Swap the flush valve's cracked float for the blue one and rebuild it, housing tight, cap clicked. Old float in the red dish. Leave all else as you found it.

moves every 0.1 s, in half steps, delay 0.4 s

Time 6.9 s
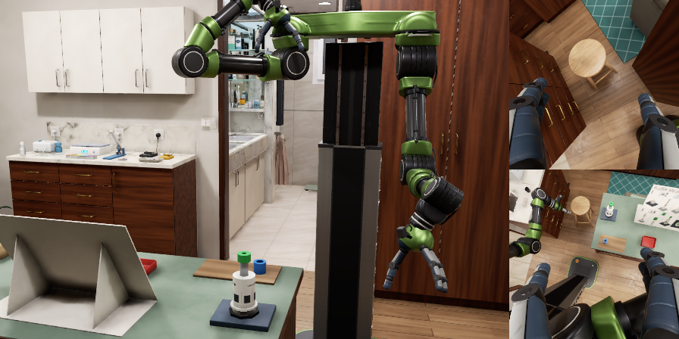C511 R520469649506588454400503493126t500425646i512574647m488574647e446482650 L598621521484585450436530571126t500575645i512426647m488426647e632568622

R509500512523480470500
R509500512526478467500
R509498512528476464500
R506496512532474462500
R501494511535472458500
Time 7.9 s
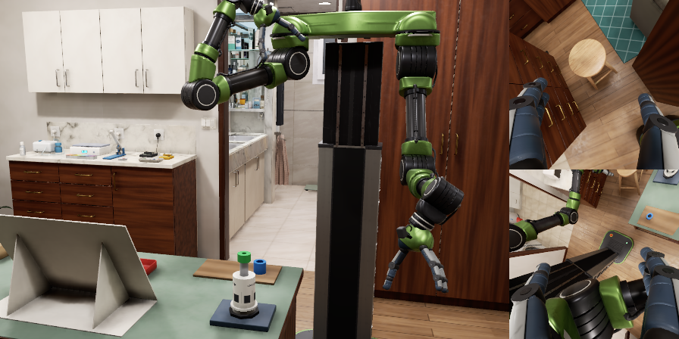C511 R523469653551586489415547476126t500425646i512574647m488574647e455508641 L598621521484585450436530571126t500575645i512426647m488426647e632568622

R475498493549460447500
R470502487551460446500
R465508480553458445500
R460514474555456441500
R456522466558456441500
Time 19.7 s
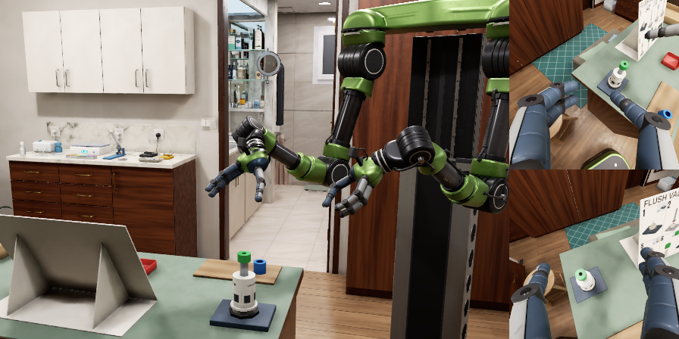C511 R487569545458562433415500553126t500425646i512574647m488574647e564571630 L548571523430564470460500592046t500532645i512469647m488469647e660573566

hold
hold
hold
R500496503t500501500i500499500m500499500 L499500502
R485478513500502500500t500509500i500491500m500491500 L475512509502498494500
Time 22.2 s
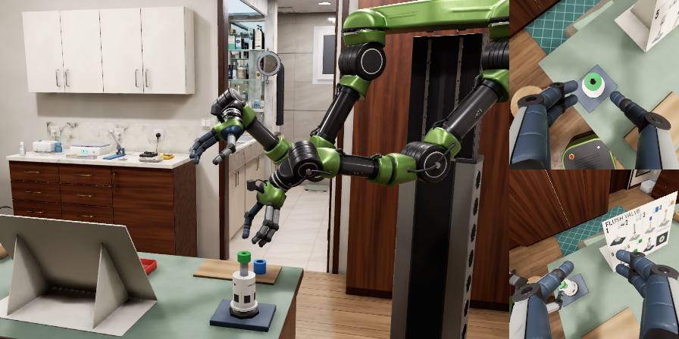C511 R468549559452561437421500561060t500462645i512539646m488539646e547564629 L499595536459587471449505586046t500532645i512469647m488469647e615550560

R506496499 L504498501
hold
hold
hold
hold
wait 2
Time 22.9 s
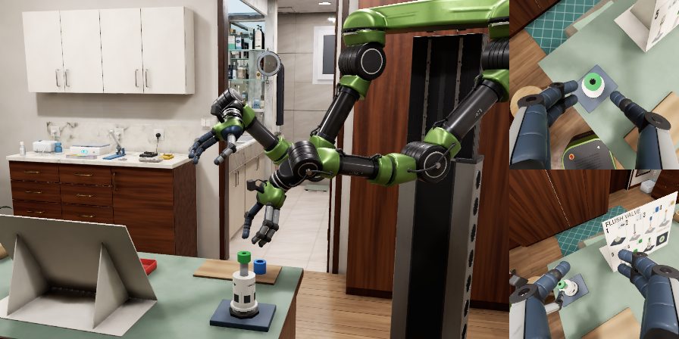C511 R468548559452561437421500561069t500456645i512542646m488542646e547564629 L499595536459586471449505586046t500532645i512469647m488469647e615550560

hold
hold
L493520492
L484542485
L476558479
L476560479
L484542485
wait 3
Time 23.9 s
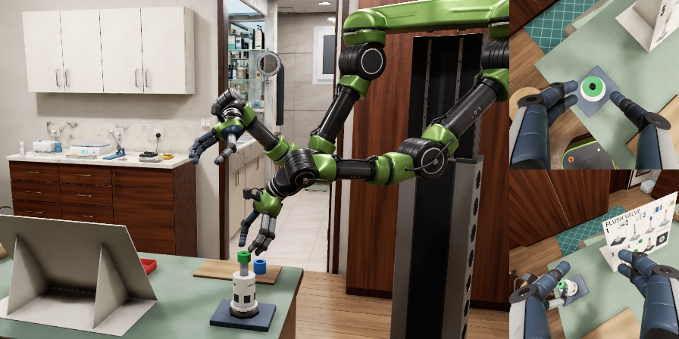C511 R468548559452561437421500561069t500456645i512542646m488542646e547564629 L496601534459587471449505586046t500532645i512469647m488469647e612548559

hold
hold
L503500500t500496500i500504500m500504500
Lt500495500i500505500m500505500
R503498500 L503500500i500505500m500505500
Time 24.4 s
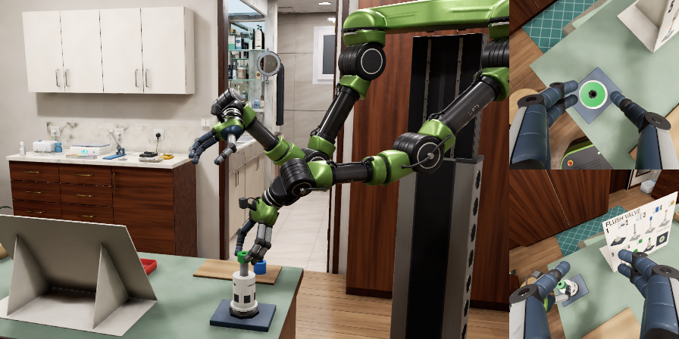C511 R468548559452561437421500561069t500456645i512542646m488542646e547564629 L494606533459586471449505586046t500532645i512469647m488469647e609544558

Lt500495500i500505500m500505500
Lt500495500i500505500m500505500
Lt500495500i500505500m500505500
Lt500495500i500505500m500505500
Lt500495500i500505500m500505500
Lt500495499i500504499m500504499
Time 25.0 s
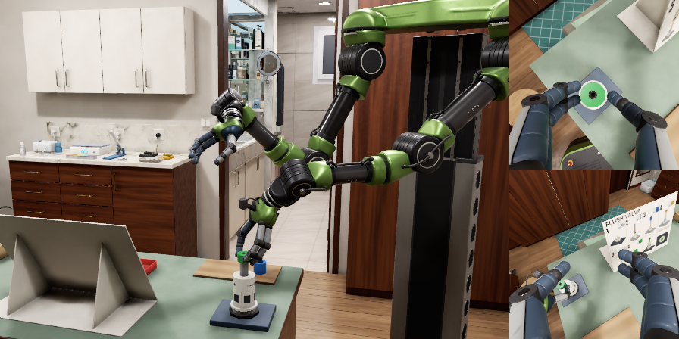C511 R468549559452561437421500561069t500456645i512542646m488542646e547564629 L494606533459586471449505586036t500527645i512474647m488474647e609543558

Lt500485494i500512496m500512496
L503496502t500475488i500520492m500520492
L502492501t500472486i500523491m500523491
L502484501i500524490m500524490
L503478500
L504474501
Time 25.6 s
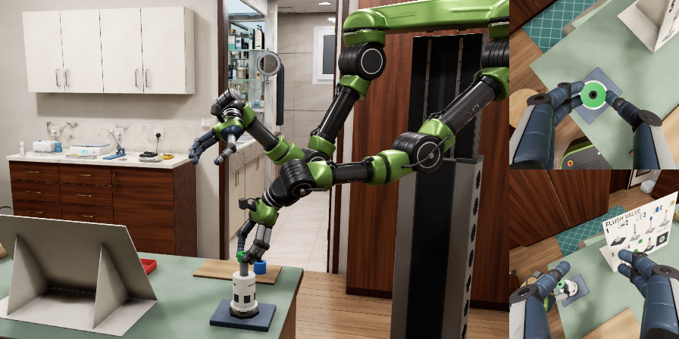C511 R468549559452561437421500561069t500456645i512542646m488542646e547564629 L494606533459586471449505586025t500521645i512479647m488479647e609543558

L504476501
L503478502
L503482502
L503484502
L504486501
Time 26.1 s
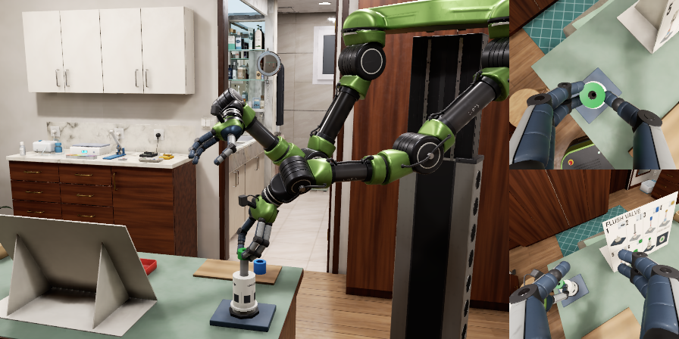C511 R468549559452561437421500561069t500456645i512542646m488542646e547564629 L494604533459587471449505586024t500520644i512479646m488479646e609544558

L503486500
L503482500
L504482501
L506490502
L504490501
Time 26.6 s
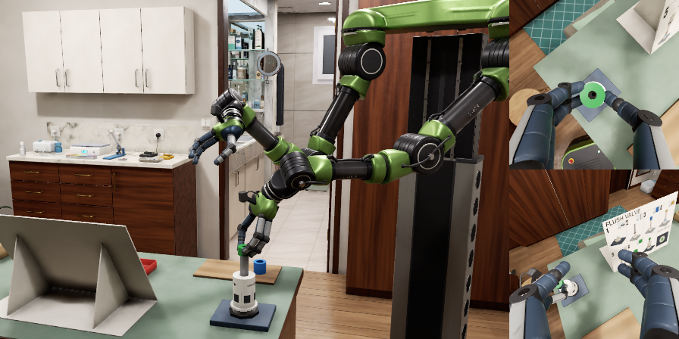C511 R467549559452561437421500561069t500456645i512542646m488542646e547564629 L494602533459587471449505586024t500520644i512479646m488479647e609544558

L503490500
L503486500
L504484501
L504478501
L504476501
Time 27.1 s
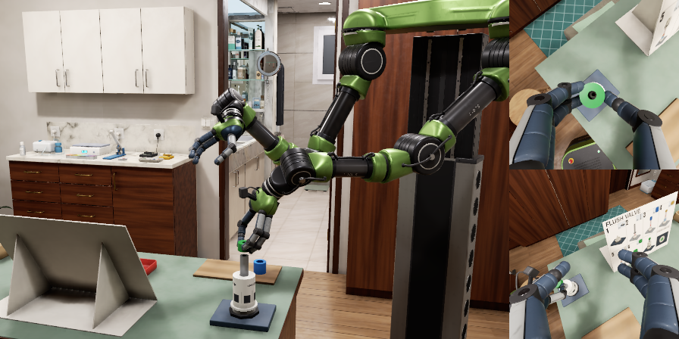C511 R468549559452561437421500561069t500456645i512542646m488542646e547564629 L494599533459586471449505586024t500520644i512479646m488479647e609544558

hold
hold
hold
hold
R513514490506512492500 L530488493498502506500
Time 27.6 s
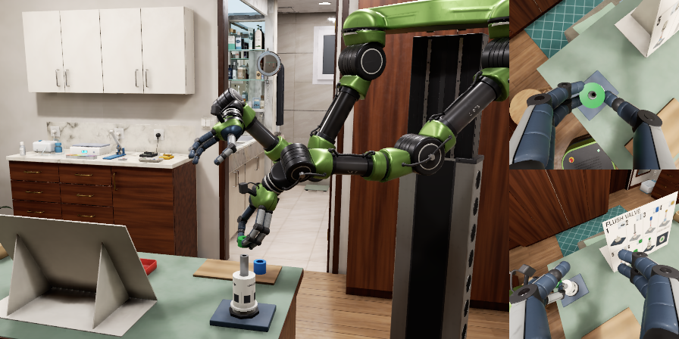C511 R468549559452561437421500561069t500456645i512542646m488542646e547564629 L494596533459586471449505586024t500520644i512479646m488479647e610545558

R523530480511524483500 L561478484496502512500
R532544472514534475500 L600470471493504520500t500475489
R536550467515540474500 L624462464492506524500
R536552467515540474500 L637458459489506527500
R534554466516542472500 L643456459489506527500
R533554467515542471500 L643456459486506527500
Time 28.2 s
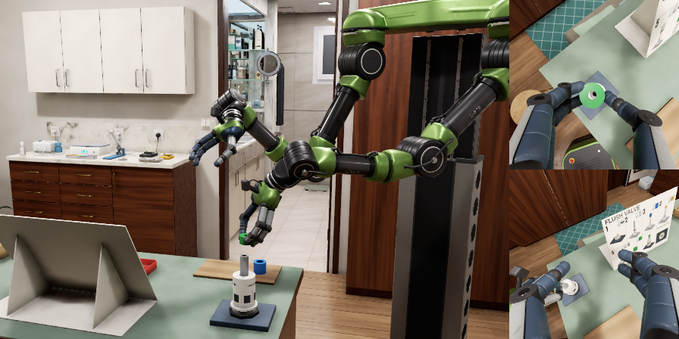C511 R468551558451564441424501565069t500456645i512542646m488542646e548565628 L497594532457585471450504586024t500520644i512479646m488479647e613548558

R531554466515542471500 L641458457486506527500
R531554466515540474500 L635460460488506526500
R531554466515540474500 L625462462489506524500
R533552467515540474500 L600470471493506520500
R533554467516542472500 L571478479495504514500
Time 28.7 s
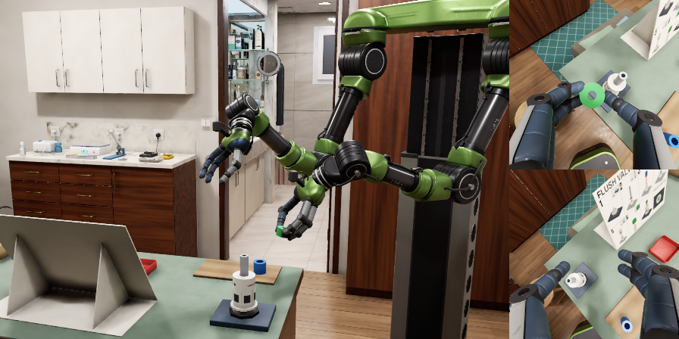C511 R474561552451578462444506583069t500456645i512542646m488542646e554567624 L521586524442575468452501588024t500520644i512479646m488479647e639566560

R531554466516540472500 L541486489497502508500
R528554466516540472500
R528554466514540473500
R530554468514542473500
R530554468514542473500
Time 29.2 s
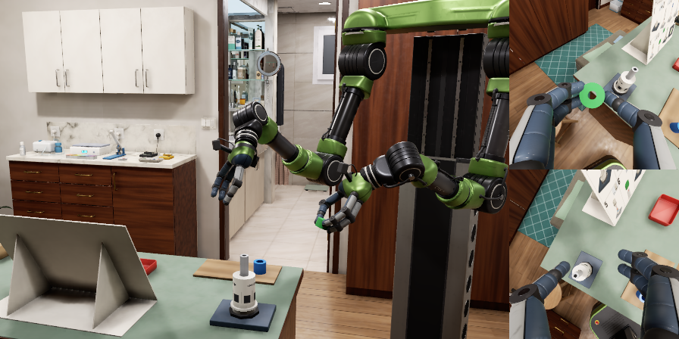C511 R480572546460590483470505595069t500456645i512542646m488542646e556566619 L543579517430563466456500590024t500520644i512479646m488479647e658573565

R530552468516540472500
R530554468516540472500
R530554468515540474500
R529554469515540474500
R528552471514538475500
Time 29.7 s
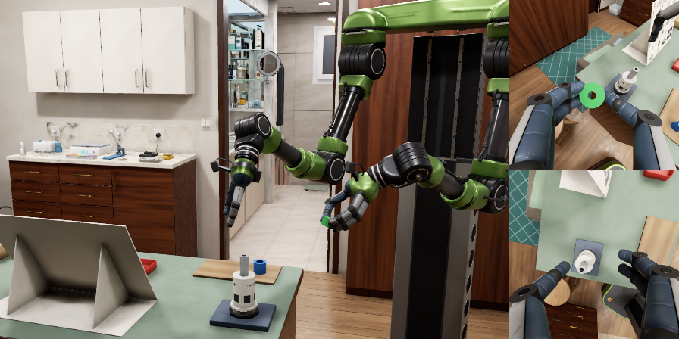C511 R486584540476597501498498600069t500456645i512542646m488542646e556564612 L545579516429562465456500590024t500520644i512479646m488479647e660573566

R525546474513534477500
R520536480509528482500
R514522485
hold
hold
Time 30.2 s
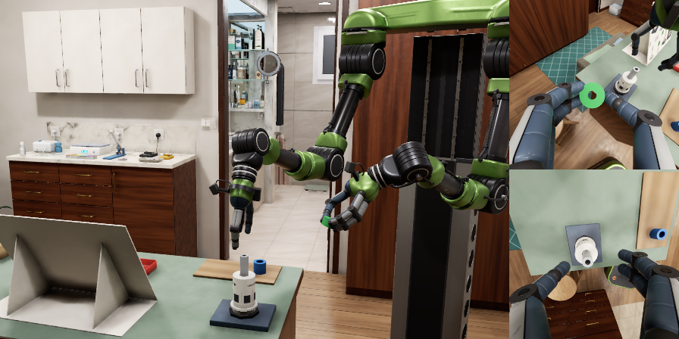C511 R491595534496599516523485596069t500456645i512542646m488542646e553559604 L545579516429562465456500590024t500520644i512479646m488479647e660573566

hold
Lm500525489
hold
hold
hold
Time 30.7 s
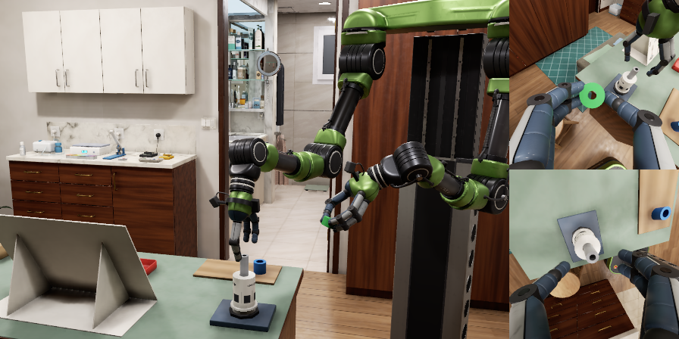C511 R494600531507598520533479592069t500456645i512542646m488542646e552556601 L545579516429562465456500590024t500520644i512479646m488479647e660573566

hold
R500498503
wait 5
R503498502
hold
R503510502
R502532501501502498500
R502554501
R502570501
R502576501500502500500
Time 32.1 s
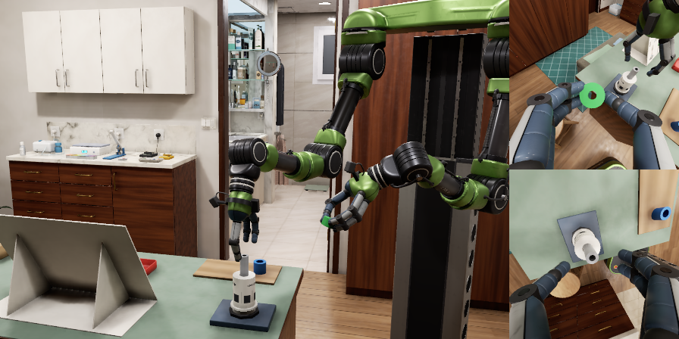C511 R494600531506598519533479592069t500456645i512542646m488542646e552556601 L545579516429562465456500590024t500520644i512479646m488479646e660573566

R503578502 Li500525489
R503576502499502502500
R503568502
R502554501
R502534501
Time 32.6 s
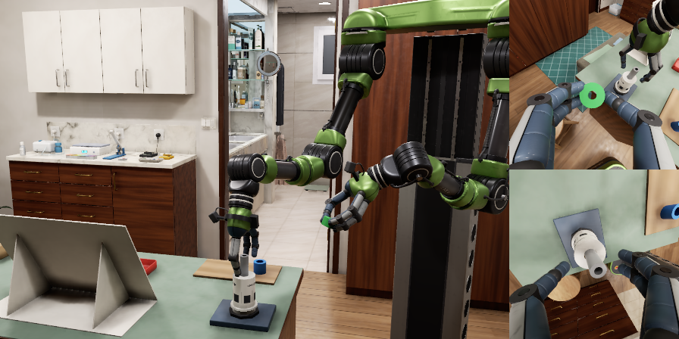C511 R494611531508598520534478592069t500456645i512542646m488542646e552557601 L545579516429562465456500590024t500520644i512479646m488479646e660573566

hold
hold
hold
hold
hold
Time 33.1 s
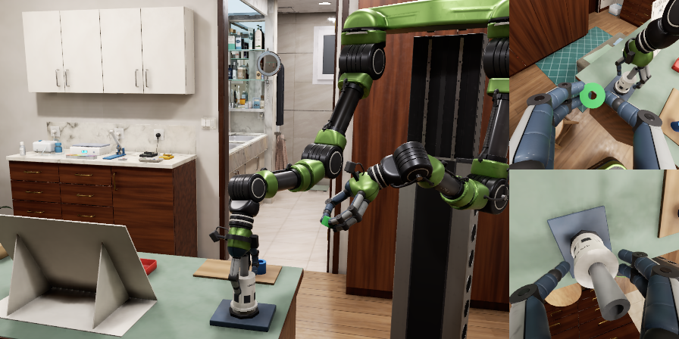C511 R494622531507598520535479591069t500456645i512542646m488542646e552557602 L545579516429562465456500590024t500520644i512479646m488479646e660573566

R502500501500498500500t500505500i500495500m500495500 Lt500476490
R502500501500496500500
Rt500505500i500495500m500495500
R502498501500496500500t500505500i500495500m500495500
Rt500505500i500495500m500495500
Rt500505500i500495500m500495500
Rt500505500i500495500m500495500
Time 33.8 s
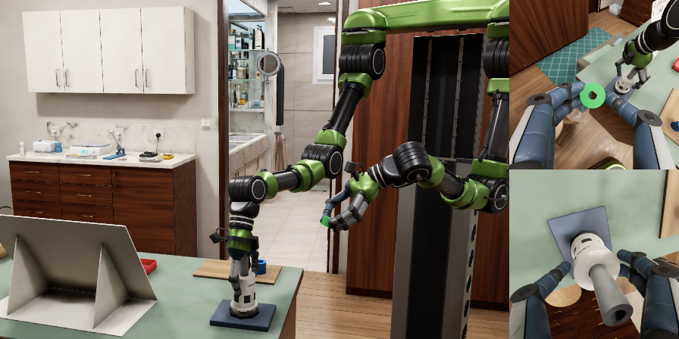C511 R494623531507598520534479592064t500459645i512540646m488540646e552557602 L545579516429562465456500590024t500520644i512480646m488480646e660573566

R502498501500496500500t500505500
R504498501500474500500t500517496i500488498m500488498
R504498501500444500500t500528491i500479495m500479495
R506498502500406500500t500531490i500476494m500477494
R508498503500378500500t500531489i500475493m500475493
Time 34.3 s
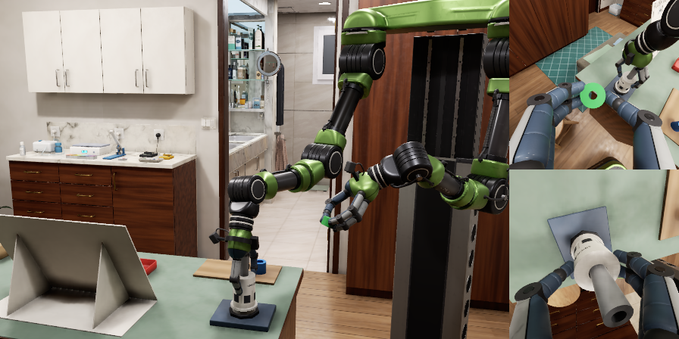C511 R493623531507598520532479592054t500464646i512535647m488534647e552557602 L545579516429562465456500590024t500521645i512480646m488480646e660573566

R508496503498358499500t500530490
R506496505498350499500i500475493
R506496505498346499500
R506496505500346497500
R505496506500346497500
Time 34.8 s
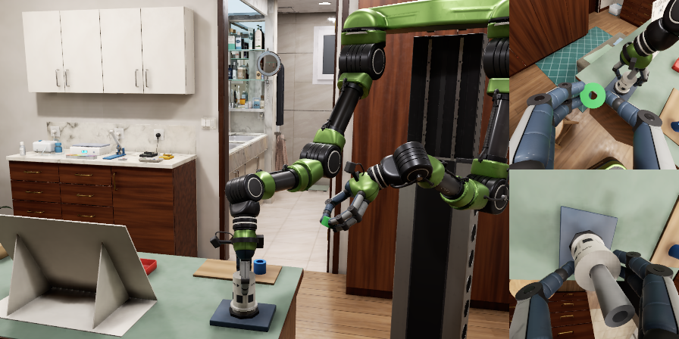C511 R494623531496598521486478597050t500466645i512534646m488533646e551556601 L545579516429562465456500590024t500521645i512480646m488480646e660573566

R505496506501348498500
R502496507501348498500
R502496507501348498500
R501496506501348498500
R501496506501348498500
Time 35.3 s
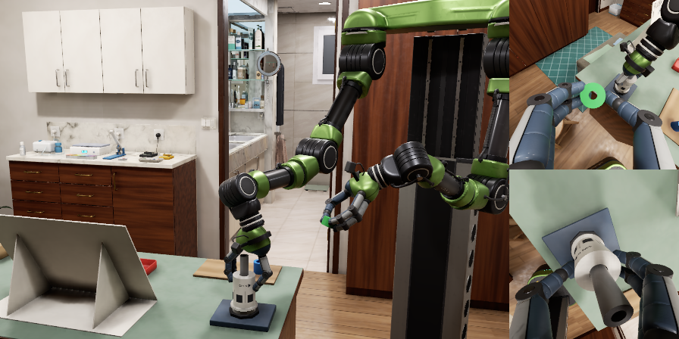C511 R494623531480598508411479539050t500466645i512534646m488533646e547552598 L545579516429562465456500590024t500521645i512480646m488480646e660573566

R499496504500346500500
R499496504502346501500
R498496503502346501500
R499496502502346501500
R499496502502348501500
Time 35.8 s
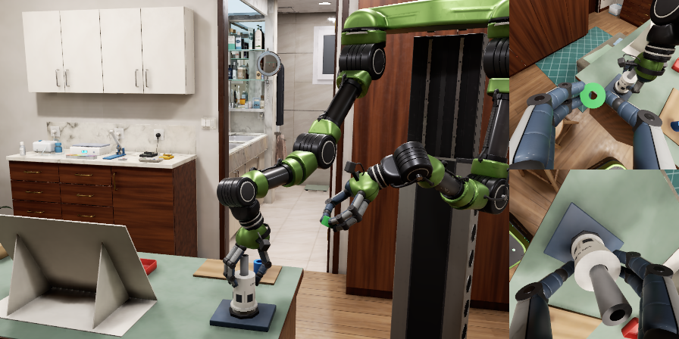C511 R494623532483598487419479445050t500466645i512533646m488533646e545548594 L545579516429562465456500590024t500521645i512480646m488480646e660573566

R499496502500348503500
R498496499500346503500
R498496499500346503500
R500496497499346502500
R501496498499346502500
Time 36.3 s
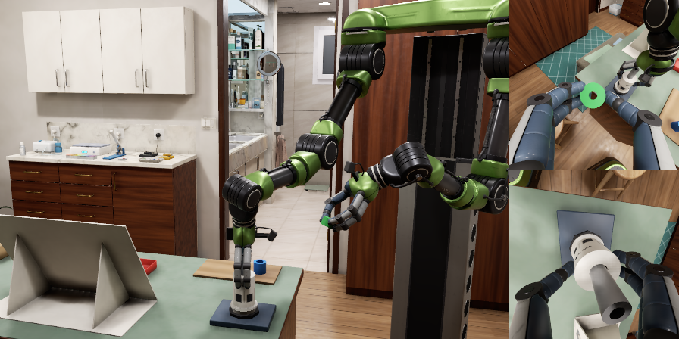C511 R493623532502598479504479402050t500466645i512533646m488533646e547548593 L545579516429562465456500590024t500521645i512480646m488480646e659573566

R502496497499346502500
R502496497499346502500
R505496496499346502500
R505496496497352500500
R504496498497372500500
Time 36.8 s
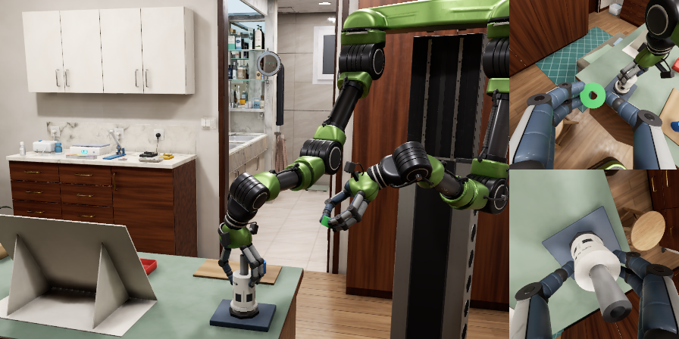C511 R493622532519598490585478452050t500466645i512533646m488533646e551553596 L545579516429562465456500590024t500521645i512480646m488480646e660573566

R504498498497398500500
R503498500497434500500
hold
hold
hold
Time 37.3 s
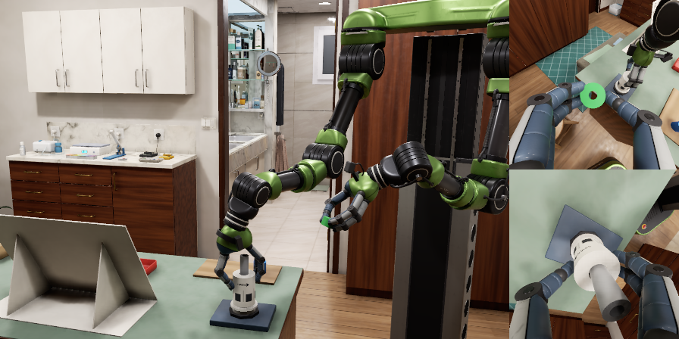C511 R493622531519598510588478542050t500466645i512533646m488533646e553556600 L545579516429562465456500590024t500521645i512480646m488480646e660573566

hold
hold
R503498502500496500500t500523494i500482496m500482496
Rt500508499i500494499m500494499
R503498502500502500500t500499500i500501500m500501500
R502498501500516500500t500498500i500502500m500502500
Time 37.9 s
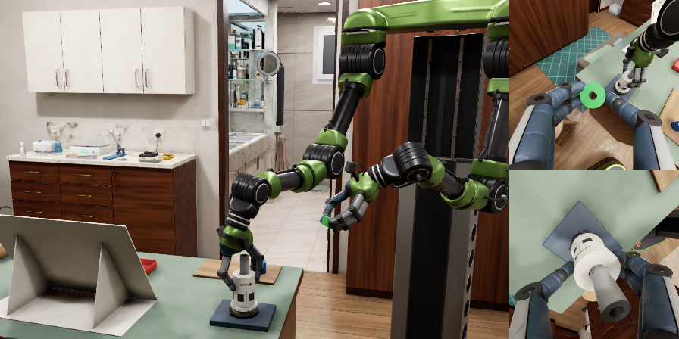C511 R493622531516598513577479560050t500466645i512533646m488533646e553557601 L545579516429562465456500590024t500521645i512480646m488480646e660573566

R500498503500542500500t500497500i500503500m500503500
R500498503500572500500t500497500i500504500m500504500
R501498506500604500500t500494500i500507500m500507500
R501498506500628500500
R501498506502644501500t500497500i500504500m500504500
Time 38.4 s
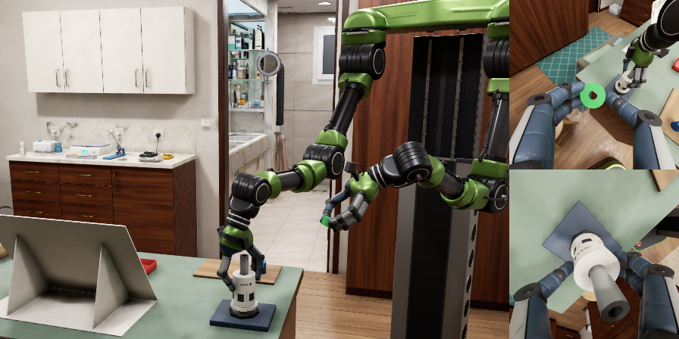C511 R493622531517598512579479558055t500463645i512535646m488535646e553557601 L545579516429562465456500590024t500521645i512480646m488480646e660573566

R501496506502652501500
R501496506502654501500
R502498507502654501500
R502496504502654501500
R504498505502654501500
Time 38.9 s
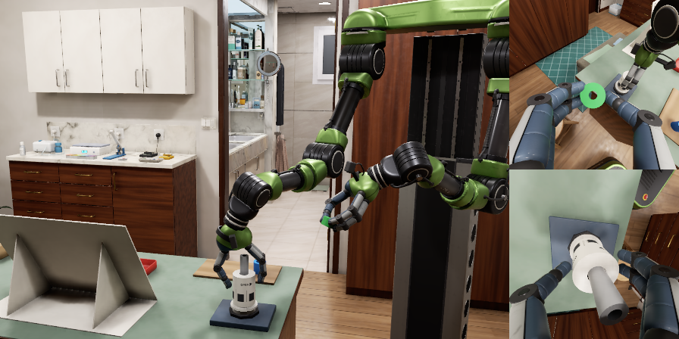C511 R494622532522598498597478490067t500458645i512541646m488541646e553556599 L545579516429562465456500590024t500521645i512480646m488480646e660573566

R505496504503654500500
R506498505503654500500
R505496504503652500500
R505498504503652500500
R506496502501652498500
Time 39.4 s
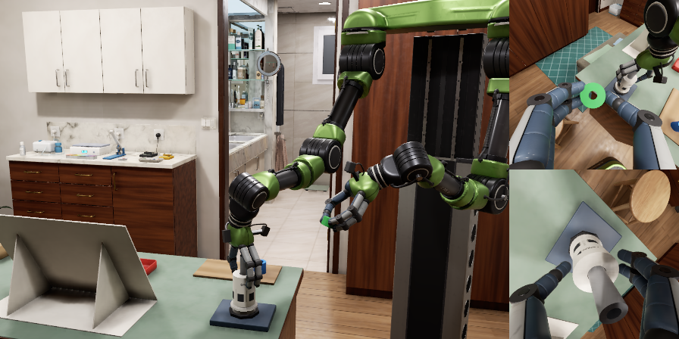C511 R494622532509598480541478412067t500458645i512542646m488541646e550552595 L545579516429562465456500590024t500521645i512480646m488480646e660573566

R507496500501654498500t500500501
R507498500501654498500
R504498501501654498500
R504498501501654498500
R504498498500654497500
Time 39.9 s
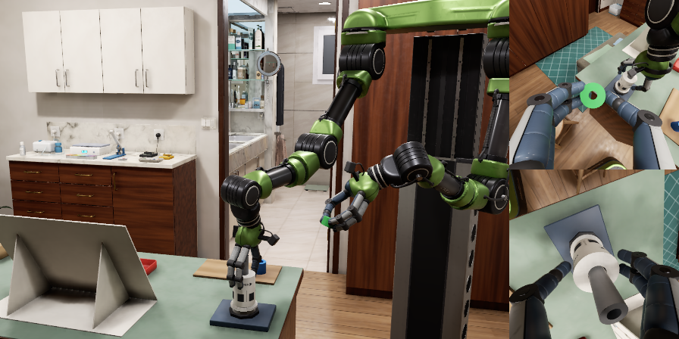C511 R494622531488598482446478419067t500458645i512542646m488541646e546548593 L545579516429562465456500590024t500521645i512480646m488480646e660573566

R504496498500654497500
R504498498498654499500
R501498498498654499500
R501498498498654499500
R501498498498654499500
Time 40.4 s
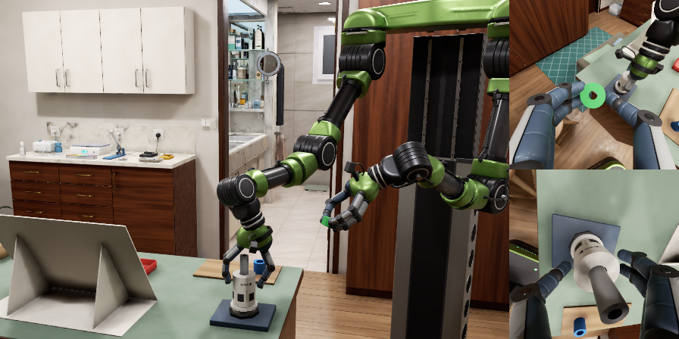C511 R494622531478598501403478504067t500457646i512542646m488541646e546549595 L545579516429562465456500590024t500521645i512480646m488480646e660573566

R500498500500654500500
R500498500499654502500
R498498499499650502500
R500498497498630503500
R500498497497602500500
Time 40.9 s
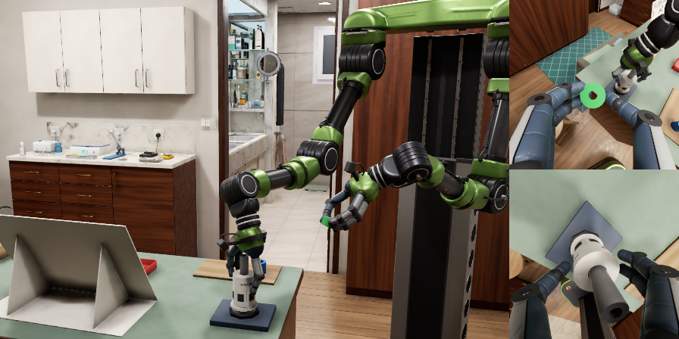C511 R494622531490598519454478586067t500457646i512542646m488541646e548554600 L545579516429562465456500590024t500521645i512480646m488480646e660573566

R500496497499564502500
R501498498499534502500
hold
hold
R503498502
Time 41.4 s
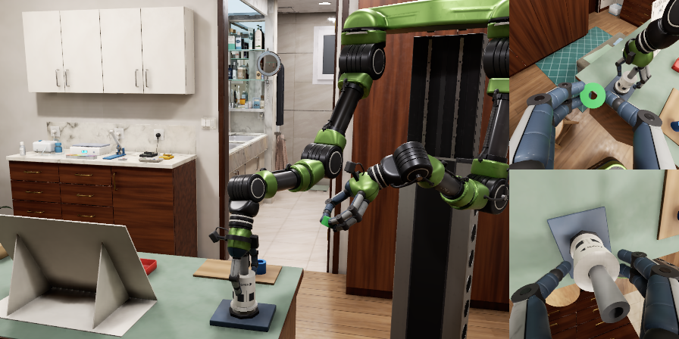C511 R493622531508598520537479590067t500457646i512542646m488541646e552557602 L545579516429562465456500590024t500521645i512480646m488480646e660573566

hold
Rt500504500i500496500m500496500
R502498501500496500500t500505500i500495500m500495500
R502498501500494500500i500495500m500495500
Rt500505500i500495500m500495500
Rt500505500i500495500m500495500
